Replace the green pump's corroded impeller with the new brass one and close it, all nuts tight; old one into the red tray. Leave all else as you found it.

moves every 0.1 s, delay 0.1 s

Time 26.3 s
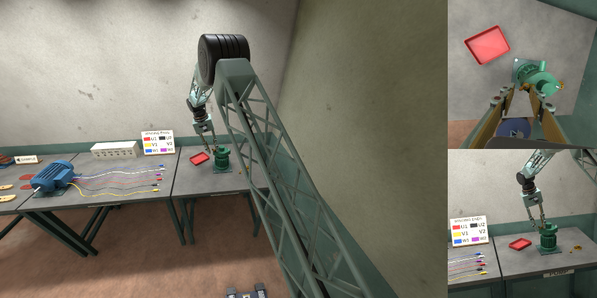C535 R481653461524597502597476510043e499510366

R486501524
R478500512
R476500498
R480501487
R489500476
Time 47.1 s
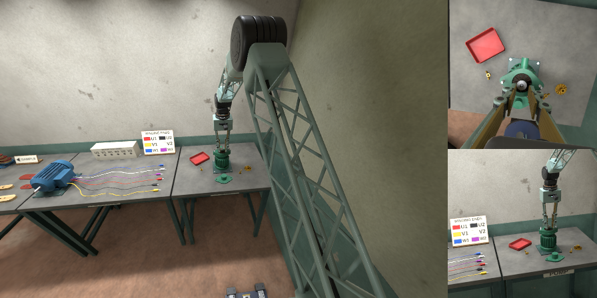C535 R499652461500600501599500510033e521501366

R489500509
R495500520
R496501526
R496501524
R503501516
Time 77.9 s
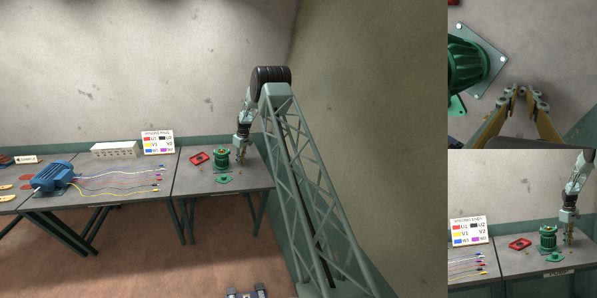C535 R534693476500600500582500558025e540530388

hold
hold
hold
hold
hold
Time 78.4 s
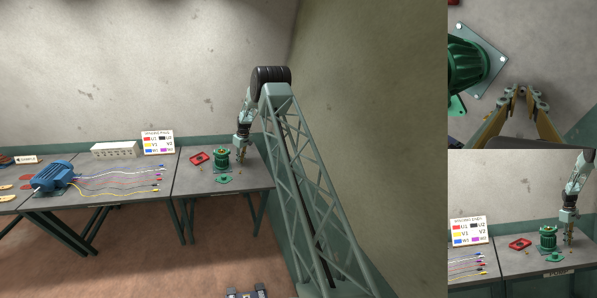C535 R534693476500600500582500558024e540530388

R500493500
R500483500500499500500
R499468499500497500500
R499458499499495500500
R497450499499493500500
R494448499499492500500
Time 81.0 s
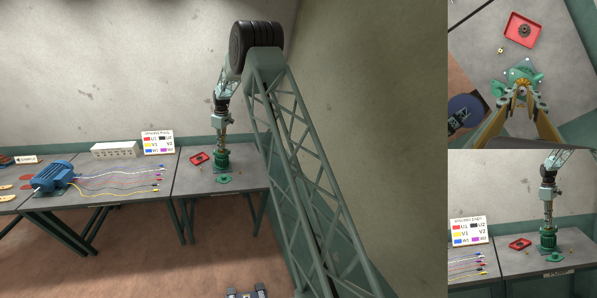C535 R497649466500600500554500584024e520504368

R500505500500516500500
R500501500500531500500
R500501500500538500500
R500501500500540500500
R500501500500540500500
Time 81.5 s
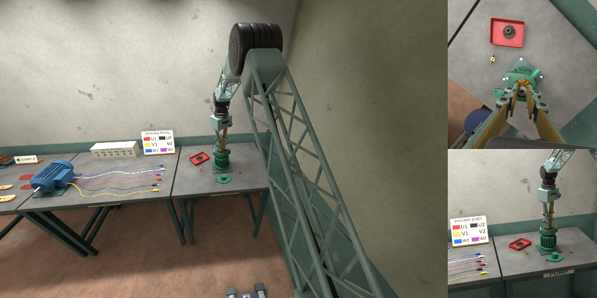C535 R497652466500600500582500557024e520504368

R500501500500537500500
R500501500500522500500
R500501500500507500500
hold
R500501500500500500500
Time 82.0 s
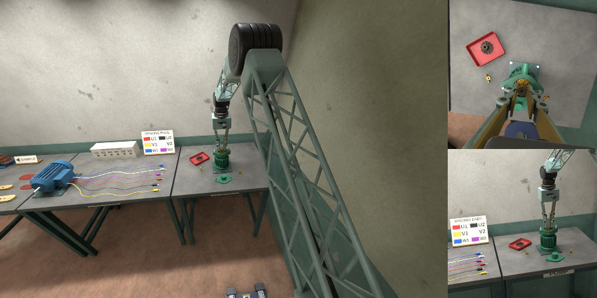C535 R497652466500600500599500510024e520505368

hold
R500501500500500500510
R500501500500500500509
hold
hold
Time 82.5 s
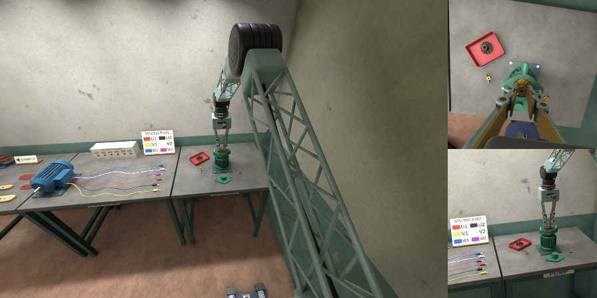C535 R497652466500600500600500510025e520505368

R501500501
R503500510
R504500519
R496501515
R490501503
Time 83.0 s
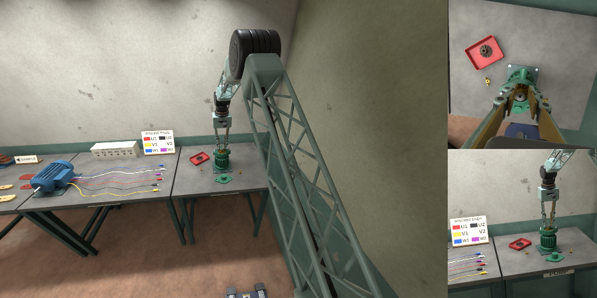C535 R498652470500600500600500510033e520507370

R491500489
R498499479
R501499474
R501499475
R507499484
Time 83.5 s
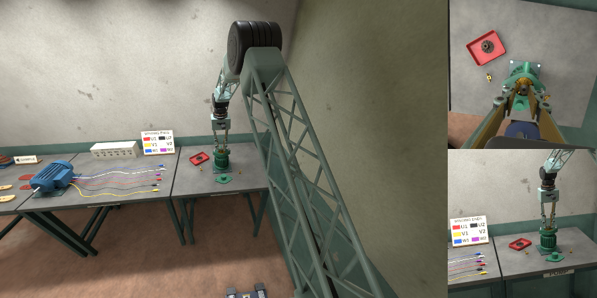C535 R496652463500600501600499510033e519504367

R511500496
R509500511
R502501521
R500501526
R499501524
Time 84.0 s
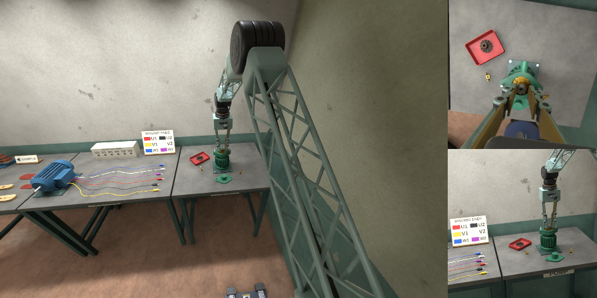C535 R498652466500600500599500510033e521503368

R494500515
R489500503
R491500489
R498500479
R501500474
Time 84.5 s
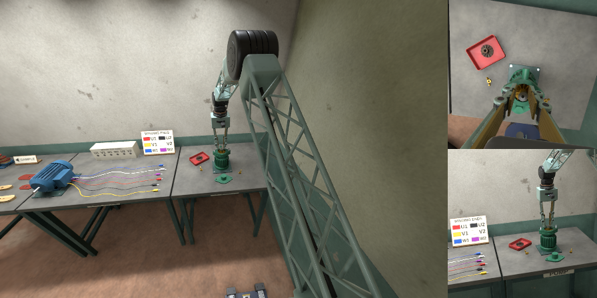C536 R495652468501600500599499510033e519508370

R501500475
R507500485
R512500497
R509500511
R501500521
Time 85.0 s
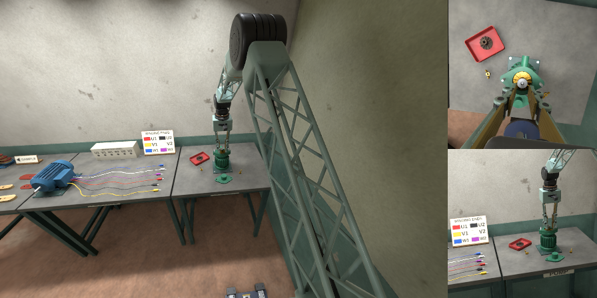C535 R499652461500600501600500510034e520500365

R499500527
R499501525
R494500515
R489500503
R491500489
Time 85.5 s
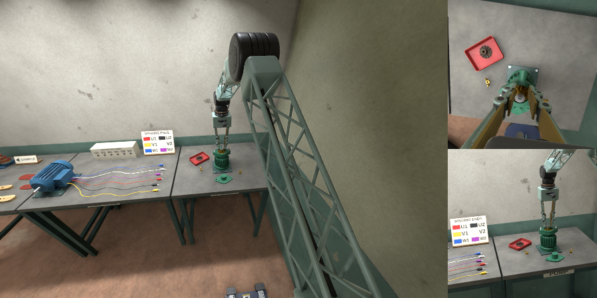C536 R497652471500600499600500510033e520509371

R499500479
R501500474
R501500475
R507500485
R512500497
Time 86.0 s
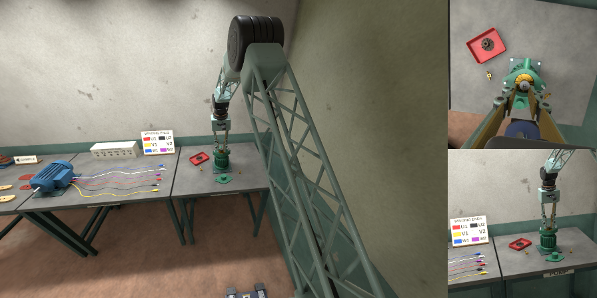C535 R496652461500600501600499510033e519501366

R509500512
R501500521
R499500526
R499501525
R494501516
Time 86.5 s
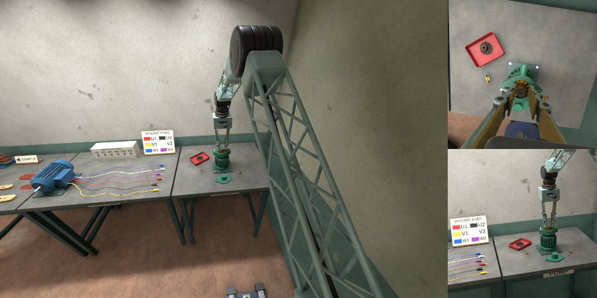C535 R498652467500600500599500510033e521506369

R489501503
R491499489
R498499479
R501499474
R501499475
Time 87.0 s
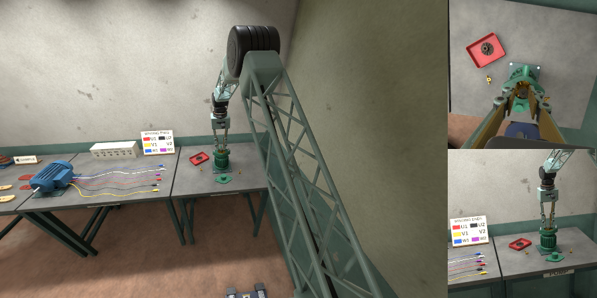C536 R495652467501600500599499510033e519506369

R507499485
R512500495
R511501501
hold
R501500501
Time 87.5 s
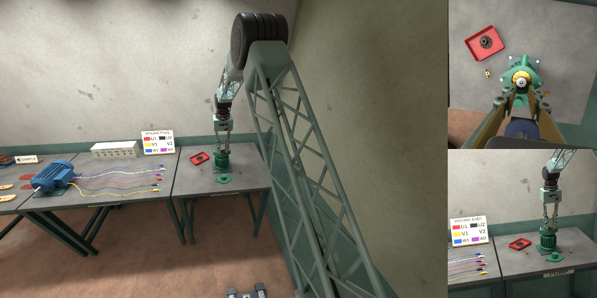C535 R499652460500600501599500510033e521500365

hold
R501500503
R500500511
R499500522
R500500527
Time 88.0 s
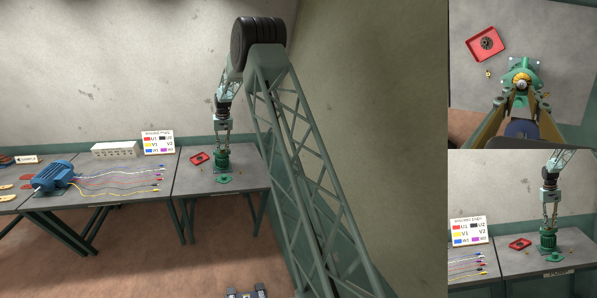C535 R499652462500600500599500510033e521502366

R499501526
R494501517
R489501504
R492500489
R499500481
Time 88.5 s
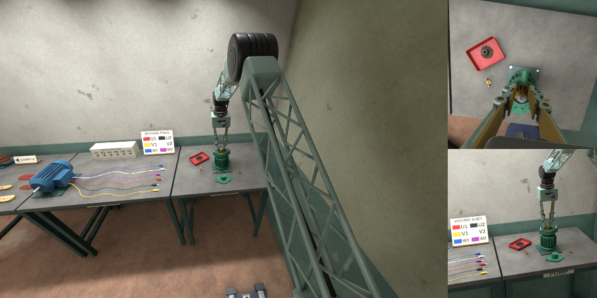C535 R495652470500600499600500510034e519509371

R504500484
R505501494
R505501500
hold
hold
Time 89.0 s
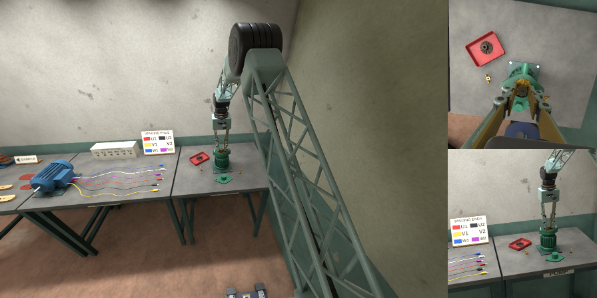C535 R497653466500600501600500510033e520504368

hold
R500500500499500500467
hold
hold
hold
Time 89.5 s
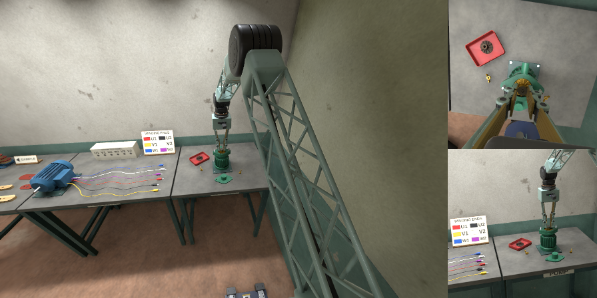C535 R497652466500600499600500510025e520505369

hold
hold
R500500500501502500500
R500500500501516500500
R500500500500531500500
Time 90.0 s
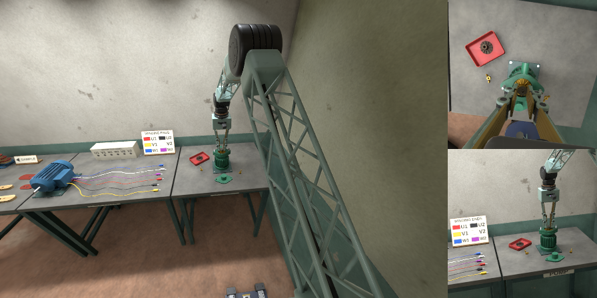C535 R497652466500600500600500506024e520505368

R500500501500538500500
R500500500500539500500
R500500500500540500500
R500500500500541500500
R500500500500542500500
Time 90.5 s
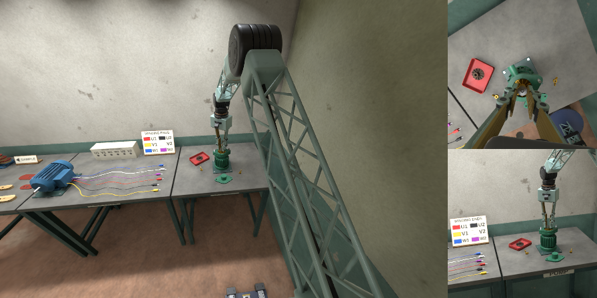C535 R497653466500600500582500443025e520505368

R500500500500538500500
R501500500500523500500
hold
R500500500
R500500500500504500500
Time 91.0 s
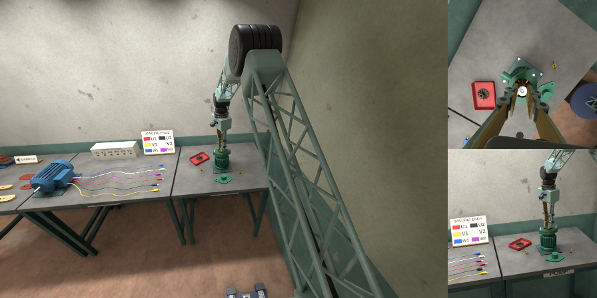C535 R497653466500600500553500415024e520505369

hold
R500500500500504500513
hold
R500500500500503500500
hold
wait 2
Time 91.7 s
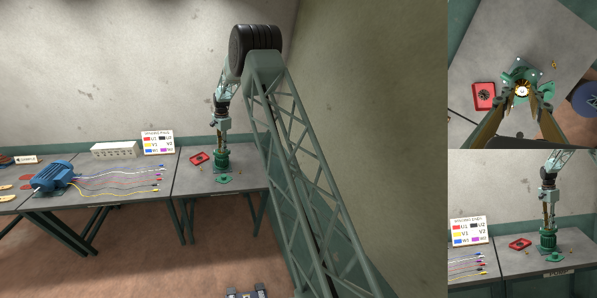C535 R497653466500600500551500414037e520505369

R500494500
R500487498501499500500
R501484489504493501500
R503486478508485501505
R504491466510477501500
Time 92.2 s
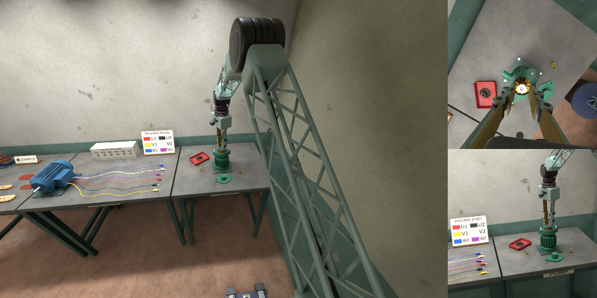C535 R497649465500600501552501414037e521500365

R504497458511472500508
R505506458511471498500
R505513460511472497500
R504521466510473496500
R503526471509473495505
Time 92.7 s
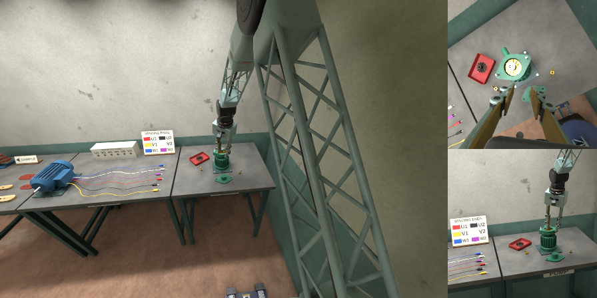C535 R499649443495597523587516454045e524481346

R502534477509473494500
R502538482509473493503
R502537488507475492500
R501534493505477492500
R500529496503482493500
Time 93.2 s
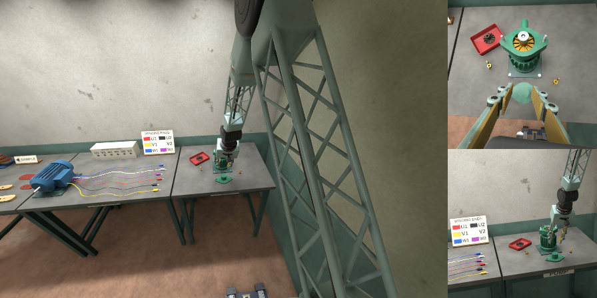C535 R501665432491593536600510501053e522483349

R499523498501489495500
R500514499500494497500
hold
R500501500
hold
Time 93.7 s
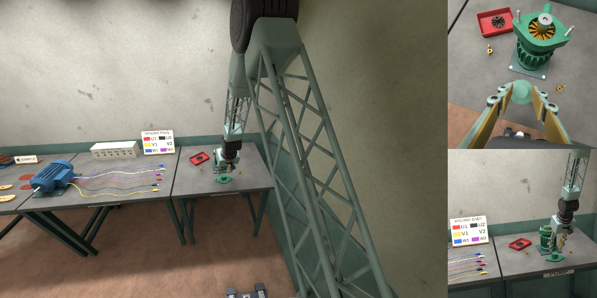C535 R501677430490592538597500525053e520490355

hold
R500506500
R500514500
R500524500
R500527499
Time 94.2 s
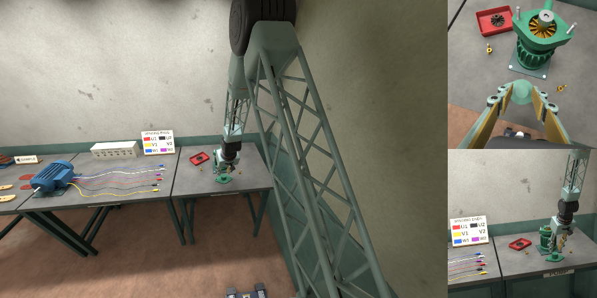C535 R501680431490592537597500525053e520492357

R500522499
R500513500
R500505500
R500502500
hold
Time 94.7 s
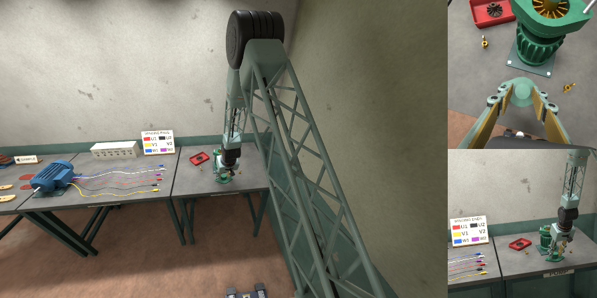C535 R501690430490592538597500525053e518499363

R500500500500500500460
R500500500500500500460
R500500500500500500460
hold
R500500500500500500460
R500500500500500500490
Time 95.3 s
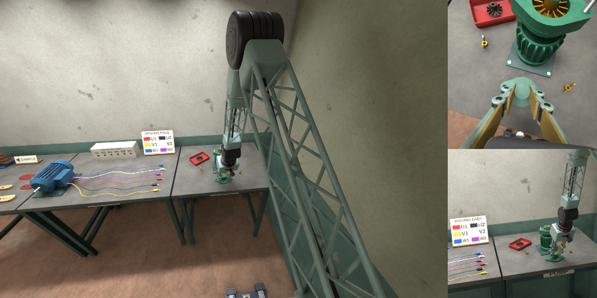C535 R501690430490592538597500525038e518499364

R500500500500500500490
R500500500500500500490
hold
hold
hold
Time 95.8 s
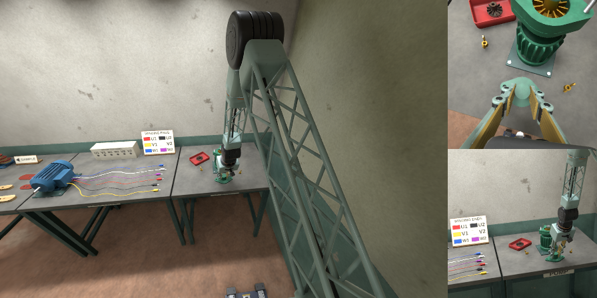C535 R501690430490592538597500525037e518499364

hold
R500492500
R500483500
R500467500
R500454500
R500445500
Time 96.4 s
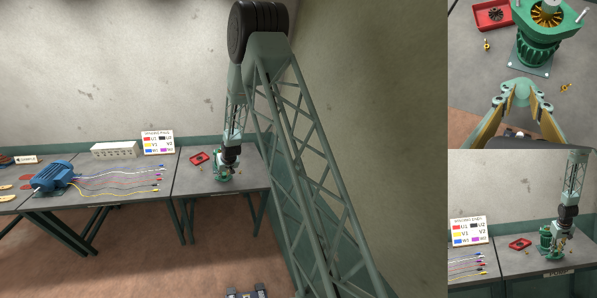C535 R501685430490592537597500525037e519494359

R500447501
R500461502501501501500
R500476502
R500484503
R500483502
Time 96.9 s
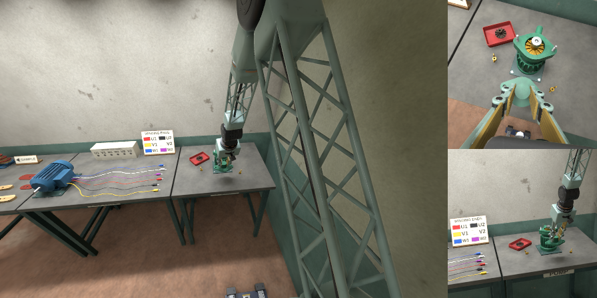C535 R501661431490592538597501524037e523479344

R499482502
R499483502
R500481505
R499470511502500500500
R497464518
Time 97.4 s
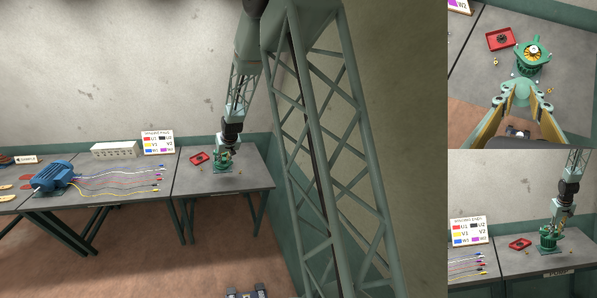C536 R501652433490592538597501524037e525475339

R497472526
R497485534
R496495544
R495498548502501500500
R496500545
